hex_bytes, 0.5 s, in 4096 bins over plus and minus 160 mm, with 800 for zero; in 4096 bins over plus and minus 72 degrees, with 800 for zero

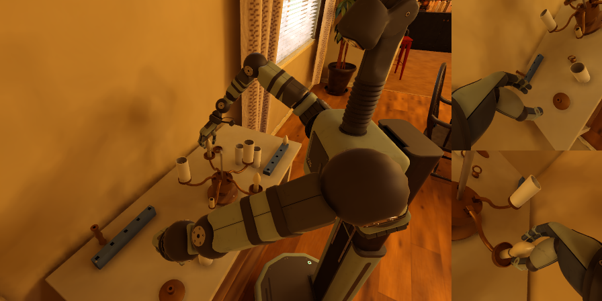R -100 673 956, 0 100 0, -85 0 -53, 39, tips 13 13 104, 20 65 106, 5 65 106, -8 34 55. L -138 552 315, 1 100 -1, 69 -2 -72, 42, tips 13 -12 104, 20 -66 106, 5 -67 106, -8 -34 55. Base. Camera 1642, -1 60 80, 100 2 0

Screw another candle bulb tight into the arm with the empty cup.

80080580D7FA8052E28278008008008008008008008008008008008008027F88018008008007A7800800800800800800800800800800800800800800800
